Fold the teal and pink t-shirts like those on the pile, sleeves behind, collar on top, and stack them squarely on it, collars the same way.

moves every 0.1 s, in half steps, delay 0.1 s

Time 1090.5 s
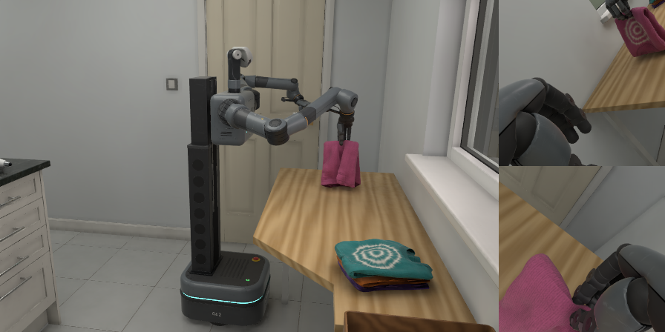C515 R606594728497599487522513597000t517543621i524558626m506558625r487550621e529573679 L588590881520594473445534576035t516479624i526427625m506427625r485427621e483538905

R502458500510504496500
R502460502510506496500
R502460502512508498500
R502460500512510498500
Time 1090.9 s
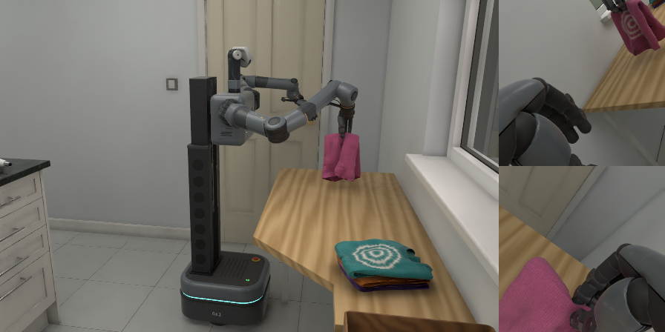C515 R607585729499600495525505597000t517543621i524558626m506558626r487550621e529571678 L588590881520594473445534576035t516479624i526427625m506427625r485427621e483538905

R504462501511510496500m500485493
R505466503511510496500
R505470503510510496500
R505472503510512496500r500499500
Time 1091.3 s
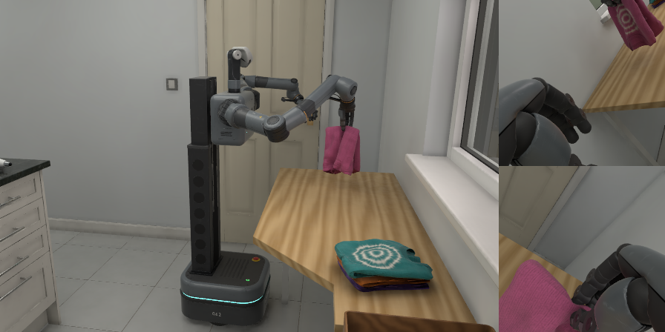C515 R608577730501600504533496594000t517543621i524558626m506558626r487550621e528570677 L588590881520594473445534576035t516479624i526427625m506427625r485427621e483538905

R505472505511512496500
R505474505511514496500
R505474505511516494500
R505476507509516494500
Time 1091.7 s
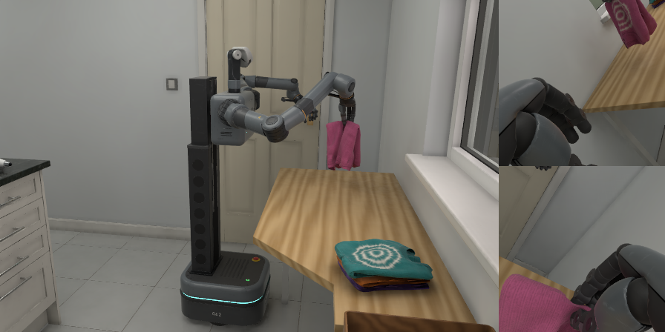C515 R609571731505599512542487590000t517543621i524557626m506558626r487549621e527570676 L588590881520594473445534576035t516479624i526427625m506427625r485427621e483538905

R504476510509516494500
R506476511509516494500
R506480509509516494500
R506482511509516494500
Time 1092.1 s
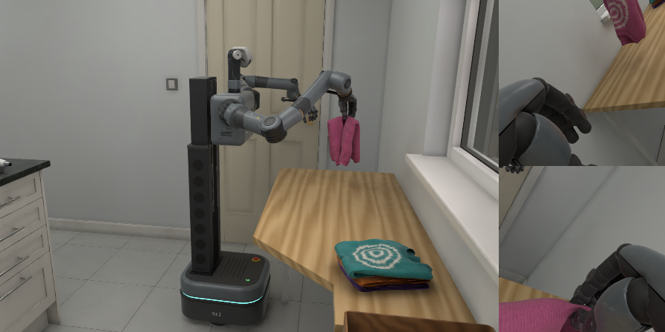C515 R611566733511598517552479583000t516543621i524558626m506558626r487549621e525570675 L588590881520594473445534576035t516479624i526427625m506427625r485427621e483538905

R506484511509518494500
R506484511507518493500e488500492
R506486509507516493500e488500492
R504490511507516495500e491500493
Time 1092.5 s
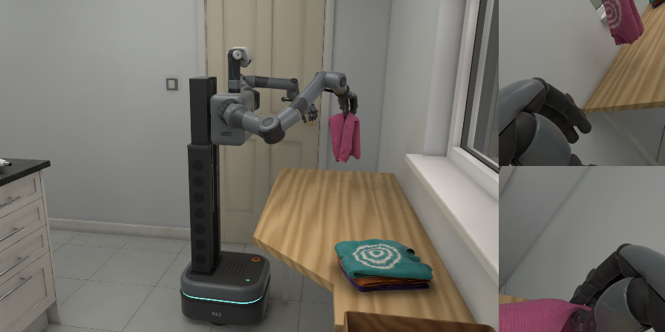C515 R613563736518596521561472574000t516543621i524558626m506558626r487549621e523571673 L588590881520594473445534576035t516479624i526427625m506427625r485427621e483538905

R504492511505516495500
R506492509505514495500
R506492509505514495500i498473487
R504494510505512495500
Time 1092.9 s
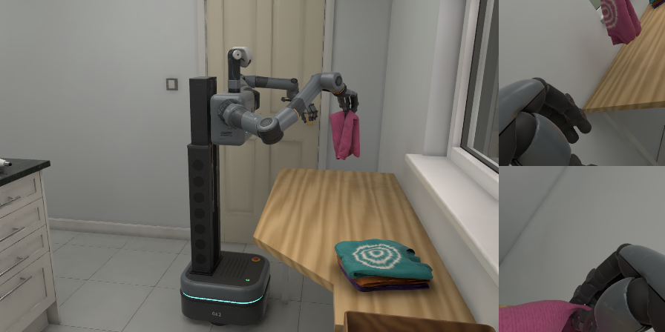C515 R614561738524594523568467565000t516544621i524558626m506558626r487549621e522571672 L588590881520594473445534576035t516479624i526427625m506427625r485427621e483538905

R504496510503512495500
R503496508503510495500
R503496508503508495500
R501500504502506498500
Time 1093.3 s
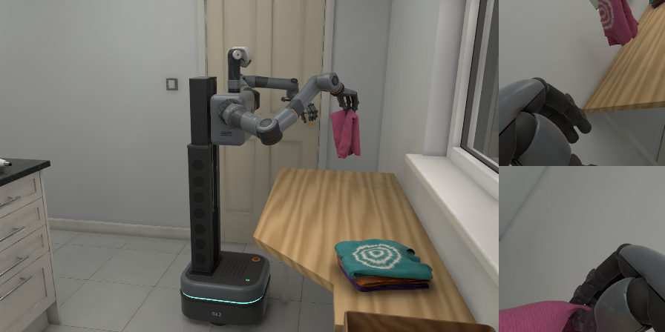C515 R615560740529593524572462558000t516544621i524557626m506558626r487549621e521572672 L588590881520594473445534576035t516479624i526427625m506427625r485427621e483538905

hold
hold
hold
hold
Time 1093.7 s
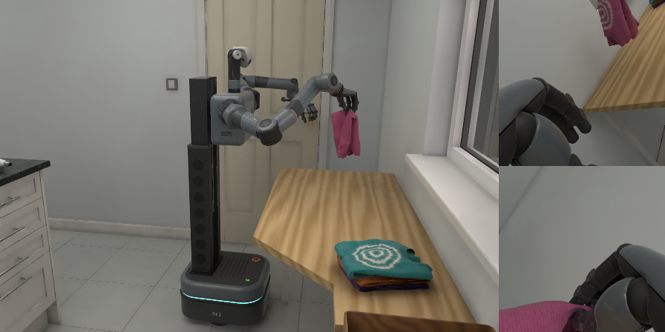C515 R615560740530592523573462556000t516544621i524557626m506558626r487549621e520572672 L588590881520594473445534576035t516479624i526427625m506427625r485427621e483538905

hold
hold
hold
hold
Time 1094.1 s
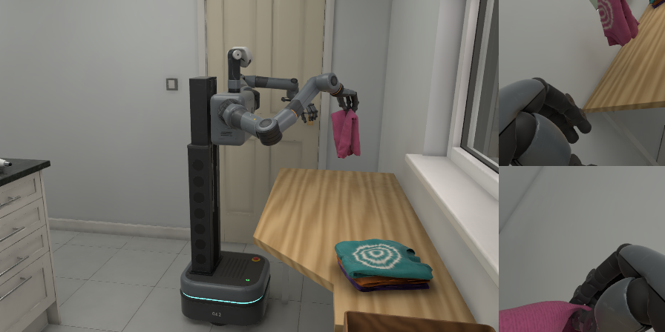C515 R615560740530592523573462556000t516544621i524557626m506558626r487549621e520572672 L588590881520594473445534576035t516479624i526427625m506427625r485427621e483538905

hold
hold
hold
hold
B500500497
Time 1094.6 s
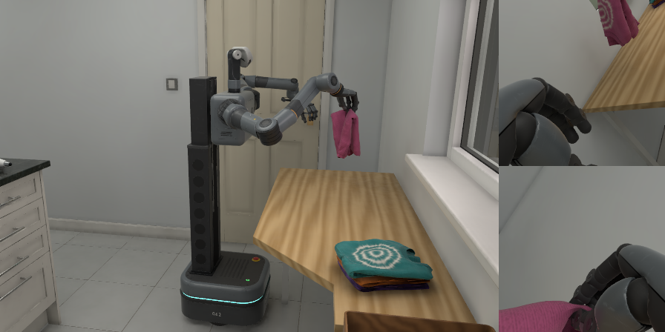C515 R615560740530592523573462556000t516544621i524557626m506558626r487549621e520572672 L588590881520594473445534576035t516479624i526427625m506427625r485427621e483538905

B500500492
R500498500 B500500484
B500500477
B500500470
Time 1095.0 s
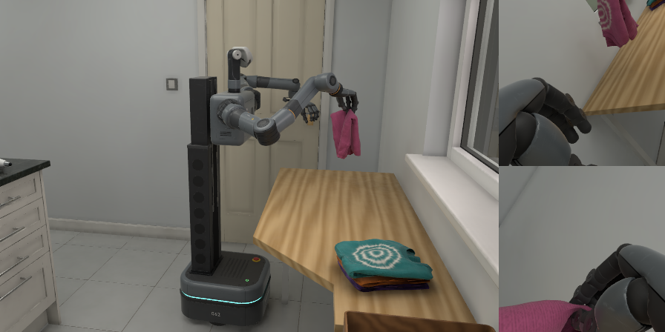C515 R614560736531592522575462554000t516544621i524557626m506558626r487549621e518572671 L591590878520594472447534578035t516479624i526427625m506427625r485427621e485538904

R497500496 L501500496 B500500465
B500500459
B500500454
B500500449
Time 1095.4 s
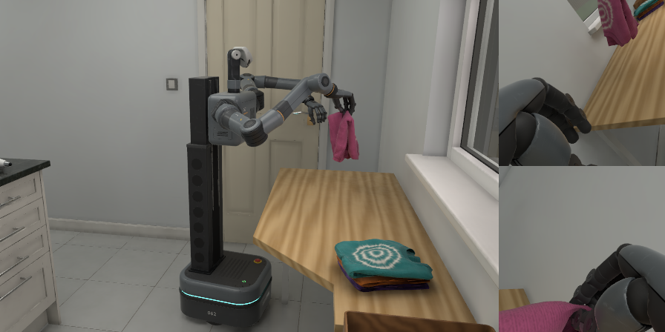C515 R606560720533592519580462545000t516544621i524557626m506558626r487549621e505572666 L600590863516594470456534583035t516479624i526427625m506427625r485427621e497538902

B500500443
R500500498 B500500438
L500498498 B500500434
B500500430
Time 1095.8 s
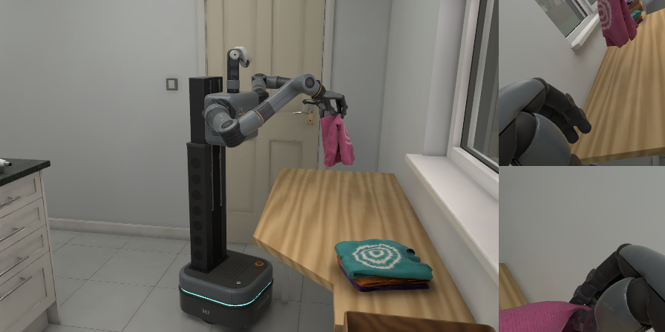C515 R592560697536592513587462531000t516544621i524557626m506558626r487549621e484572662 L611590839511594468471534590035t516479624i526427625m506427625r485427621e516538896

B500500425
B500500422
R497498505 B501500416
L498500500498502500500 B503500405
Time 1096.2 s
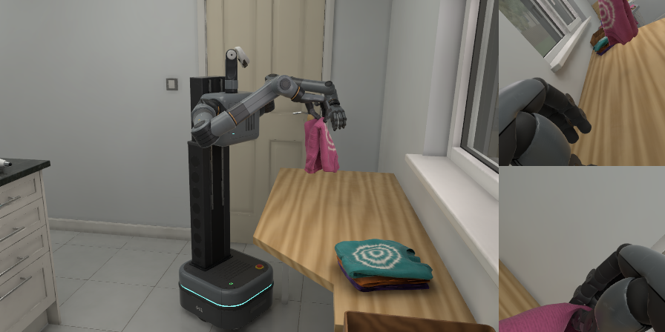C515 R569560674538592505592462512000t515544621i524557626m506558626r487549621e458572662 L618590809504594466491534593035t516479624i526427625m506427625r485427621e536538885

R501504492 B501500411
B500500415
B499500416
B499500415
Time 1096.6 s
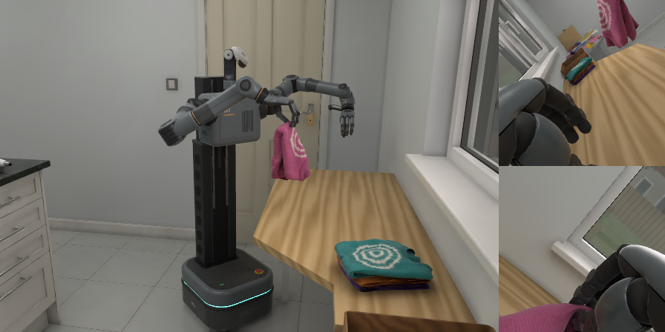C515 R535560650538592495591462487000t515544621i524557626m506558626r487549621e424572669 L618591766494594466517534592035t516479624i526427625m506427625r485427621e560538862

L500498502 B499500416
B499500417
B500500419
B500500421
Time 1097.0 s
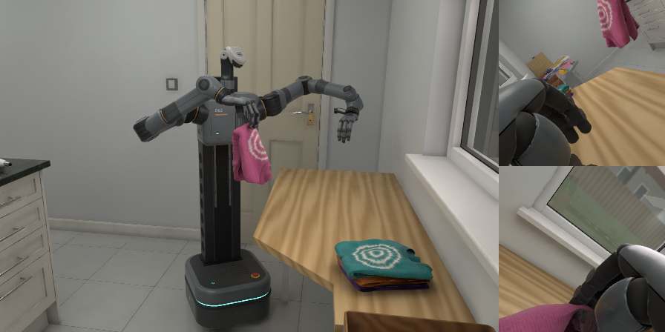C515 R498560638535592485585462464000t515544621i524557625m506558626r487549621e395572685 L608590730485594469539535585035t516479624i526427625m506427625r485427621e576538838

B500500423
B500500427
L500500502 B500500431
B500500436
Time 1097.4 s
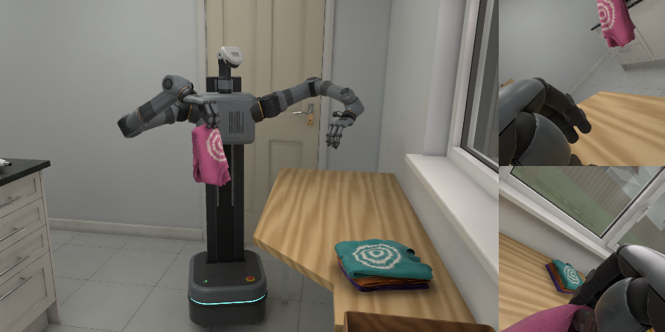C515 R463560636531592478575462446000t515544621i524557625m506558626r487549621e373572705 L591590701479594473558535574035t516479624i526427625m506427625r485427621e584538811

B500500440
B500500444
R502500500 B500500450
R502500500 L500500502 B500500456
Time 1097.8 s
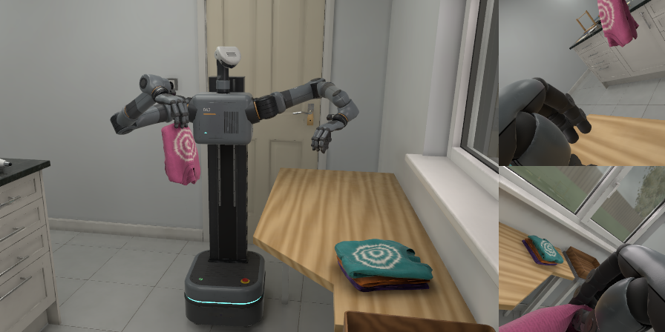C515 R435560640526592472564462433000t515544621i524557625m506558626r487549621e359572725 L573590681474594477570535562035t516479624i526427625m506427625r485427621e586538790

B500500462
L502500502 B500500468
R502498502 B500500475
B500500481
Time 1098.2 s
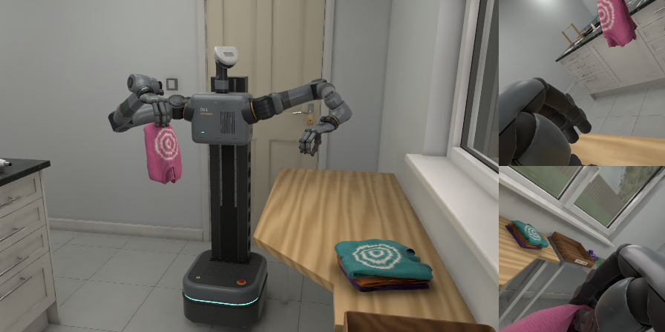C515 R419560644523592470556462426000t515544621i524557625m506558626r487549621e352572739 L560590670472594480577535554035t516479624i526427625m506427625r485427621e585538776

B500500488
R502500500 L502500502500498500500 B500500494
hold
hold
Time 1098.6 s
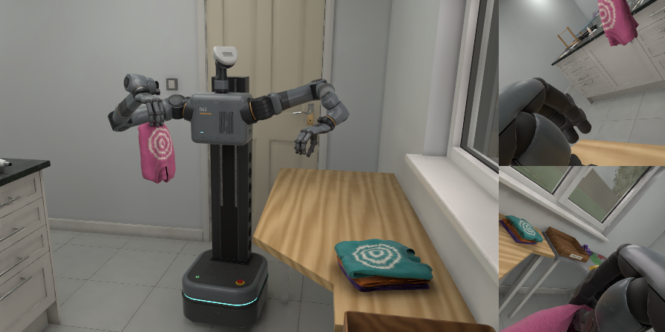C515 R415560646522592469554462425000t515544621i524557625m506558626r487549621e350572743 L557590667471594481578535552035t516479624i526427625m506427625r485427621e585538772

hold
hold
hold
hold
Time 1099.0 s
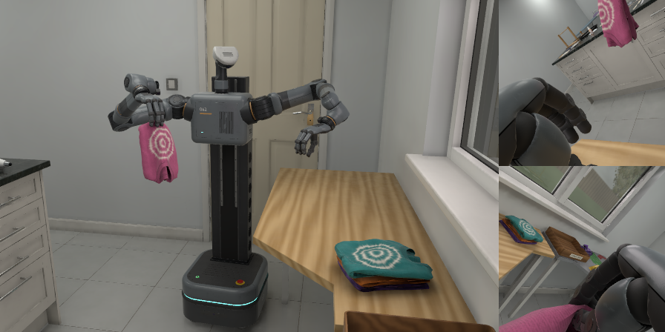C515 R415560646522592469554462425000t515544621i524557625m506558626r487549621e350572743 L557590667471594481578535552035t516479624i526427625m506427625r485427621e585538772

hold
hold
hold
hold
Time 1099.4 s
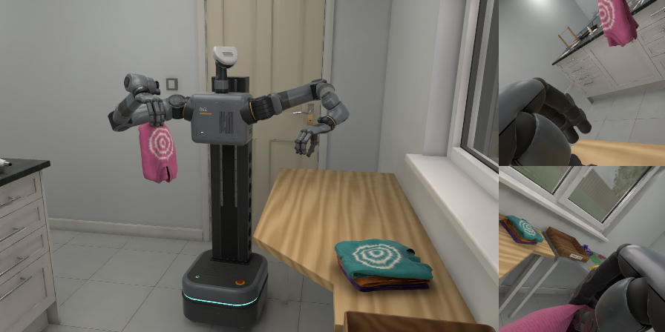C515 R415560646522592469554462425000t515544621i524557625m506558626r487549621e350572743 L557590667471594481578535552035t516479624i526427625m506427625r485427621e585538772

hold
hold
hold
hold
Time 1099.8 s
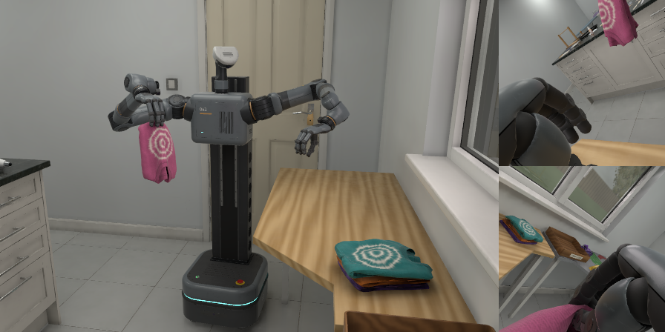C515 R415560646522592469554462425000t515544621i524557625m506558626r487549621e350572743 L557590667471594481578535552035t516479624i526427625m506427625r485427621e585538772

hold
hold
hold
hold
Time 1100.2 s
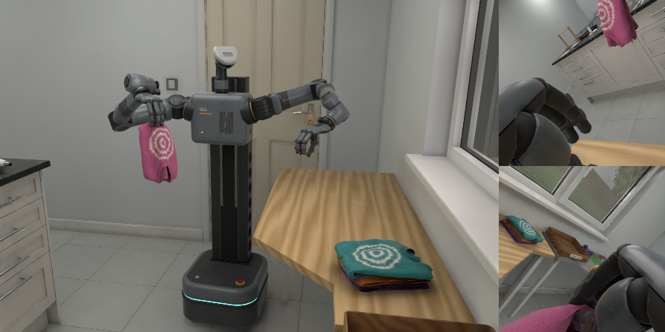C515 R415560646522592469554462425000t515544621i524557625m506558626r487549621e350572743 L557590667471594481578535552035t516479624i526427625m506427625r485427621e585538772

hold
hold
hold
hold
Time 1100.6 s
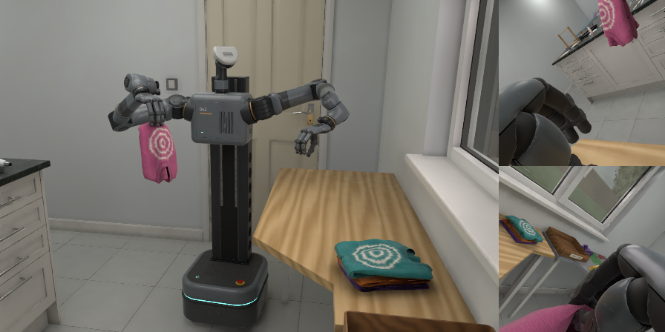C515 R415560646522592469554462425000t515544621i524557625m506558626r487549621e350572743 L557590667471594481578535552035t516479624i526427625m506427625r485427621e585538772

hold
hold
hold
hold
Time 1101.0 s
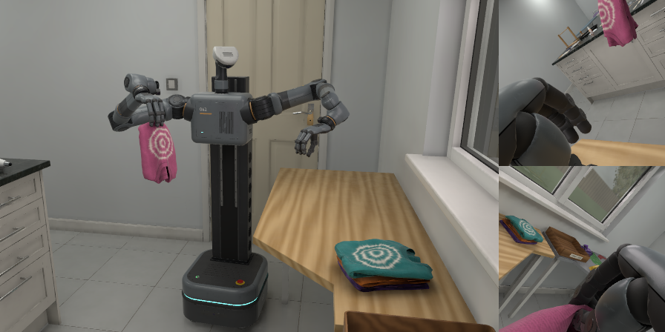C515 R415560646522592469554462425000t515544621i524557625m506558626r487549621e350572743 L557590667471594481578535552035t516479624i526427625m506427625r485427621e585538772

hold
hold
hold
B505500500
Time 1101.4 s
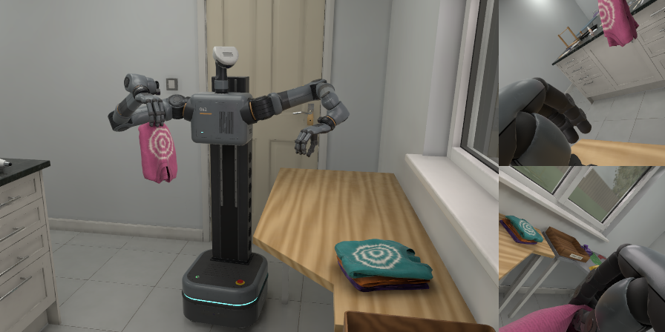C515 R415560646522592469554462425000t515544621i524557625m506558626r487549621e350572743 L557590667471594481578535552035t516479624i526427625m506427625r485427621e585538772

B513500500
B523500500
B532500500
B541500500
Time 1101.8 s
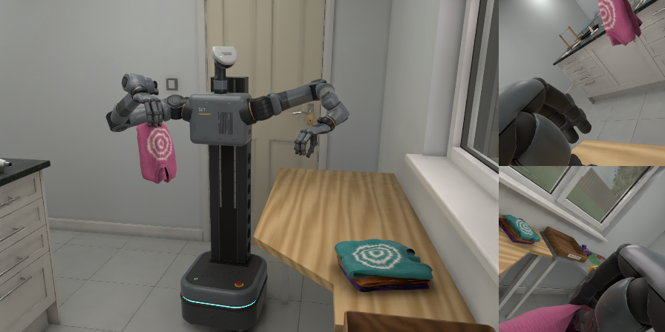C515 R414559640522592469554462425000t515544621i524557625m506558626r487549621e349572738 L555590661471594480578535552035t516479624i526427625m506427625r485427621e583538767

B548500500
B555500500
B560500500
B564500501
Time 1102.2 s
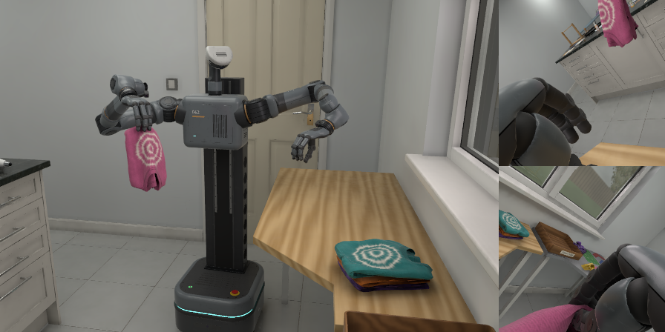C515 R408560618522592469554462425000t515544621i524557625m506558626r487549621e344572718 L550590639471594480578535552035t516479624i526427625m506427625r485427621e578538747

B566500501
B568500501
B569500501
B567500501
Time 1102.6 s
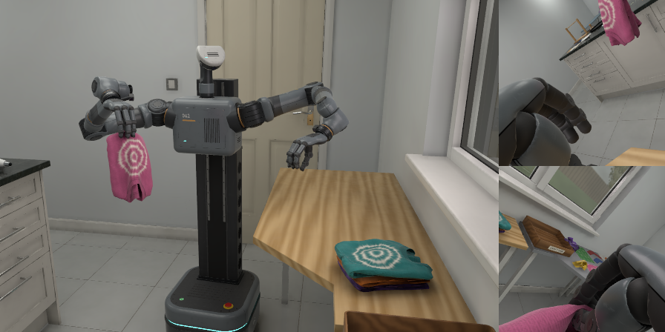C515 R401560589522592469554462425000t515544621i524557625m506558626r487549621e337572690 L543590611471594481578535552035t516479624i526427625m506427625r485427621e572538719

B564500501
B560500500
B556500500
B549500500
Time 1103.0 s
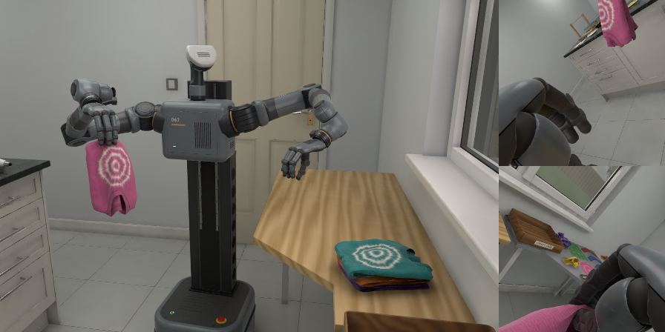C515 R395560562522592469554462425000t515544621i524557625m506558626r487549621e331572662 L537590584471594481578534553035t516479624i526427625m506427625r485427621e565538691

B542500501
B533500501
B525500500
B515500500
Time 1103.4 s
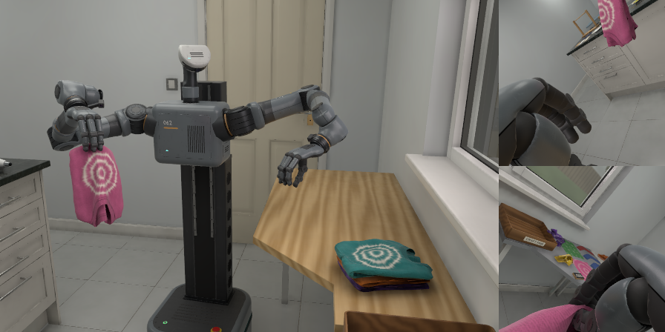C515 R391560545522593469554462425000t515544621i524557625m506558626r487549621e326572643 L533591567471594481578534553035t516479624i526427625m506427625r485427621e560538673

hold
B502500504
B504500512
B508500523
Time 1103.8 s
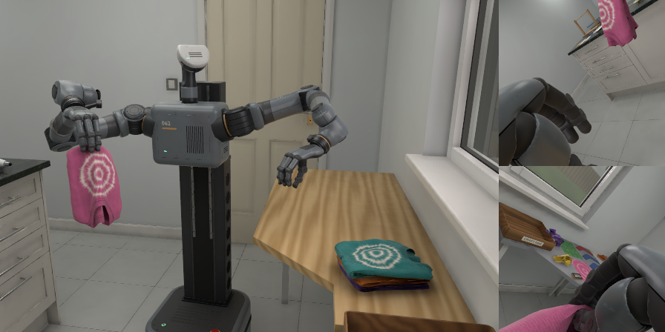C515 R391560542523592469554462425000t515544621i524557625m506558626r487549621e325572639 L533590565472594480577535553035t516479624i526427625m506427625r485427621e559538669

R501504494 L501502496 B512500532
R503502493 B516501540
B519501547
L502500502 B521501554
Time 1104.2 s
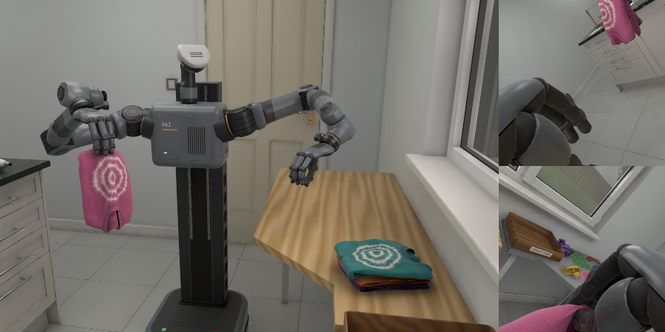C515 R406560531526592472562462431000t515544621i524557625m506558626r487549621e329572624 L544590569474594478571534561035t516479624i526427625m506427625r485427621e559538675

R502500502 B523501559
R502500500 B525502565
L502500500 B527502570
B529502574
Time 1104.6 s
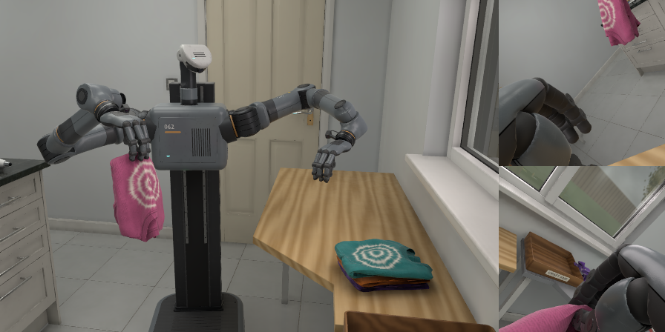C515 R434560517531592477574462444000t515544621i524557625m506558626r487549621e341572594 L563590580479594473559535573035t516479624i526427625m506427625r485427621e558538686

B530502576
B531502580
L500500502 B532503582
R502500502 B532503582
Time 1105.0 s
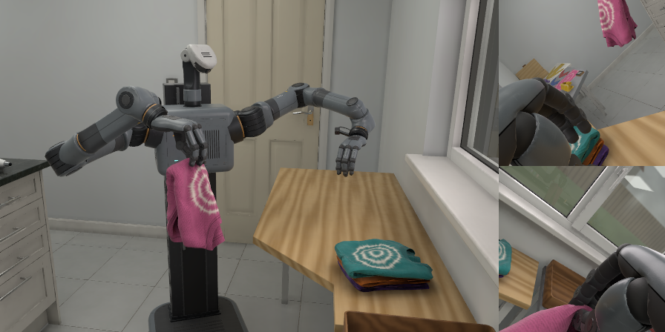C515 R473560506535592485585462463000t515544621i524557625m506558626r487549621e363572559 L583590598485594469540535585035t516479624i526427625m506427625r485427621e553538699

B531503579
B530503575
B530502574
B528502571
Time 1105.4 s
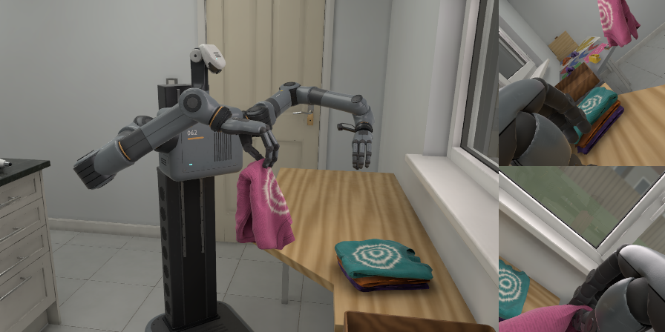C515 R515560505538592494591462485000t514544621i524556625m506558626r487549621e396572529 L599590621493594466518535592035t516479624i526427625m506427625r485427621e545538712

B526502567
R498498500 L500500500 B524502563
B522502555
B519502548
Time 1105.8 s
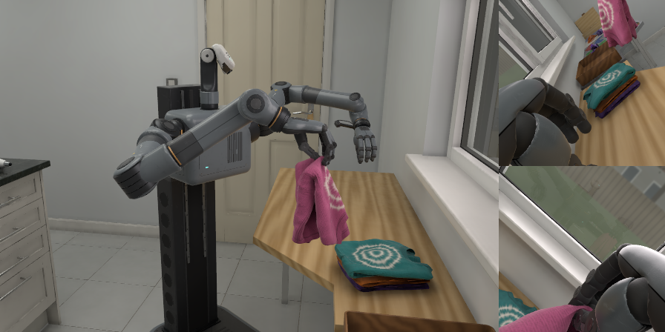C515 R549560511538592502592462504000t514544621i524556625m506558626r487549621e428572511 L608590642500594465499535594035t516479624i526427625m506427625r485427621e536538721

B516501540
L498498498 B513501533
R496498501 B510501525
B507501518
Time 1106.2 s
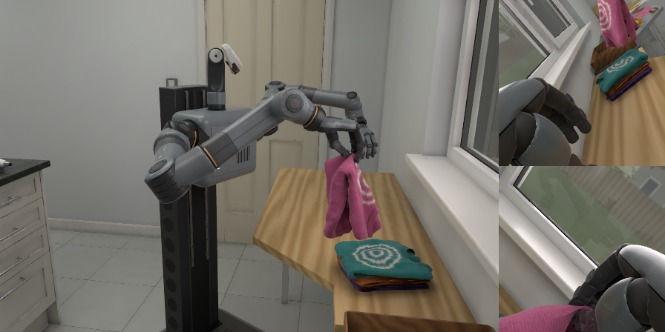C515 R567560518538592506591462515000t514544621i524556625m506558626r487549621e450572503 L611590654504594466488535593035t516479624i526427625m506427625r485427621e530538725

R496498499 L498500498 B503501509
hold
hold
hold
